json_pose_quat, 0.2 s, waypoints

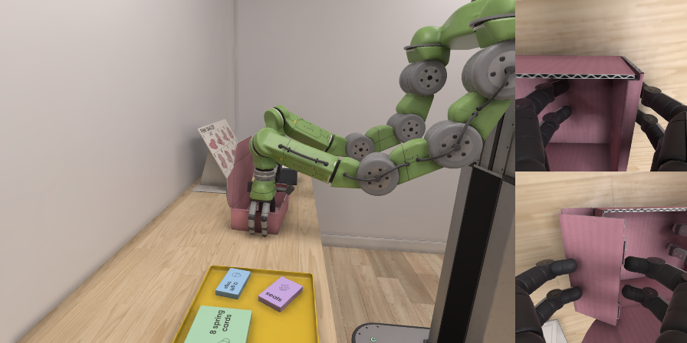R 574 -131 73, 7 18 -98, 11 98 19, 48, tips 18 -32 130, 18 31 131, -18 32 131, -18 -30 130. L 580 65 17, 2 -2 -100, 14 99 -1, 74, tips 19 45 147, 18 -45 146, -18 -46 146, -18 45 146. Base. Camera 500 915 418, 11 -96 -26, -99 -11 1
{"right": {"position": [0.574, -0.131, 0.073], "rotation": [0.032, 0.056, 0.994, 0.092], "gripper": 0.048, "thumb": [0.018, -0.032, 0.130], "index": [0.018, 0.031, 0.131], "middle": [-0.018, 0.032, 0.131], "ring": [-0.018, -0.030, 0.130]}, "left": {"position": [0.580, 0.065, 0.017], "rotation": [0.012, 0.072, 0.997, -0.007], "gripper": 0.074, "thumb": [0.019, 0.045, 0.147], "index": [0.018, -0.045, 0.146], "middle": [-0.018, -0.046, 0.146], "ring": [-0.018, 0.045, 0.146]}, "base": [0.000, 0.000, 0.000]}

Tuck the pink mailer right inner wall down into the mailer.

{"right": {"position": [0.579, -0.104, 0.090], "rotation": [0.040, 0.052, 0.983, 0.170], "gripper": 0.044, "thumb": [0.018, -0.029, 0.130], "index": [0.018, 0.032, 0.131], "middle": [-0.018, 0.031, 0.131], "ring": [-0.018, -0.031, 0.130]}, "left": {"position": [0.577, 0.066, -0.001], "rotation": [0.016, 0.067, 0.997, 0.016], "gripper": 0.090, "thumb": [0.018, 0.045, 0.146], "index": [0.018, -0.061, 0.147], "ring": [-0.018, 0.045, 0.147]}}
